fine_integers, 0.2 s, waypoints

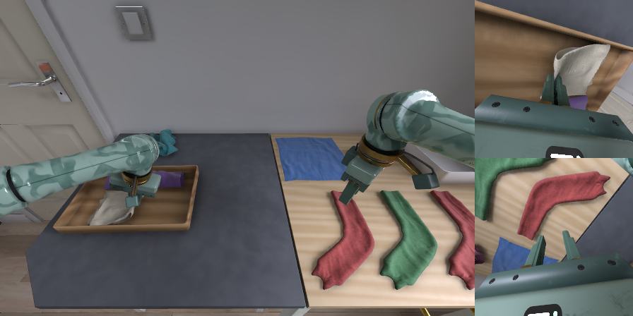R 473 -267 134, 1 0 -100, -65 76 -1, 35. L 528 302 24, 0 37 -93, 0 93 37, 3. Base. Head 0 42. Camera 193 0 500, 74 0 -67, 0 -100 0
47300,-26711,13368,-10843,29340,-67,3464,52764,30206,2447,-2,-30847,-5896,306,0,0,0,-16,7331

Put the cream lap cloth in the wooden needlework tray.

47298,-26716,13365,-10842,29341,-71,3464,52814,30314,2427,-4,-31087,-4408,547,-1,-22,-1,-23,7336
